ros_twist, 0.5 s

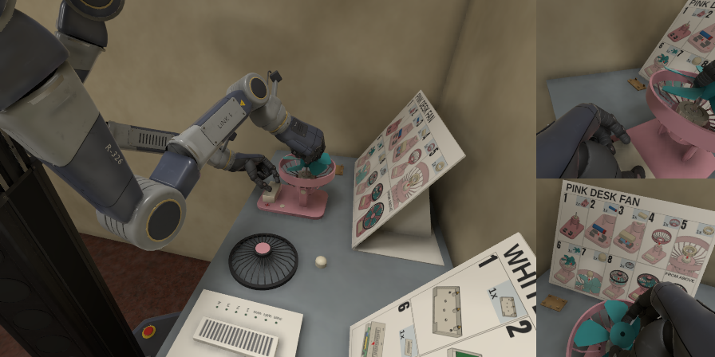R 492 123 158, 21 41 -89, 87 -50 -3, 17, tips 16 24 124, 15 68 125, 6 45 63, -10 43 56, -22 42 51. L 409 183 46, 52 -49 -70, -70 -71 -2, 19, tips 19 -24 124, 17 -71 125, 6 -44 73, -9 -40 64, -21 -40 58. Base. Camera 263 -472 490, 17 83 -54, 97 -22 -3

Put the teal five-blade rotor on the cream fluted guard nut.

right_twist: {linear: {x: 0.000, y: 0.000, z: -0.041}, angular: {x: 0.00, y: 0.00, z: 0.00}}
right_gripper: {position: 0.002}
right_thumb: {thumb_x: 0.000, thumb_y: 0.000, thumb_z: 0.000}
right_index: {index_x: 0.000, index_y: 0.000, index_z: 0.000}
right_middle: {middle_x: 0.000, middle_y: 0.000, middle_z: 0.000}
right_ring: {ring_x: 0.000, ring_y: 0.000, ring_z: 0.000}
right_little: {little_x: 0.000, little_y: 0.000, little_z: 0.000}
left_twist: {linear: {x: 0.000, y: 0.000, z: 0.000}, angular: {x: 0.00, y: 0.00, z: 0.00}}
left_gripper: {position: 0.024}
left_thumb: {thumb_x: 0.000, thumb_y: 0.000, thumb_z: 0.000}
left_index: {index_x: 0.000, index_y: 0.000, index_z: 0.000}
left_middle: {middle_x: 0.000, middle_y: 0.000, middle_z: 0.000}
left_ring: {ring_x: 0.000, ring_y: 0.000, ring_z: 0.000}
left_little: {little_x: 0.000, little_y: 0.000, little_z: 0.000}
cmd_vel: {linear: {x: 0.000, y: 0.000}, angular: {z: 0.000}}
